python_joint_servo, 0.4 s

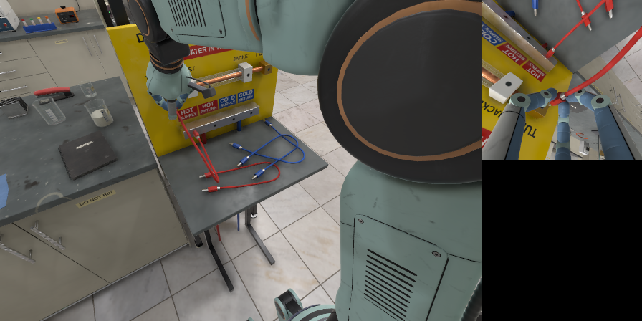R joints -10 4 87 -7 54 -90, 539 72 1161, 44 1 -90, -20 98 -9, 12, tips 0 -17 147, 11 9 145, -8 9 143. Torso joints 214. Base. Head -31 46. Camera 44 168 1462, 59 -36 -72, -52 -86 0
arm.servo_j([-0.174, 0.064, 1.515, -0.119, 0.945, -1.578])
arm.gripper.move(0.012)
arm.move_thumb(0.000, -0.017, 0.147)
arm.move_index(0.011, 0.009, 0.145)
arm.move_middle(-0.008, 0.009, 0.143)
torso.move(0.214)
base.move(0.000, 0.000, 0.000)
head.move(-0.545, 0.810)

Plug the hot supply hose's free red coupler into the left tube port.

arm.servo_j([-0.167, 0.109, 1.449, -0.108, 0.966, -1.571])
arm.gripper.move(0.000)
arm.move_thumb(0.000, -0.001, 0.139)
arm.move_index(-0.002, -0.002, 0.135)
arm.move_middle(0.002, -0.002, 0.136)
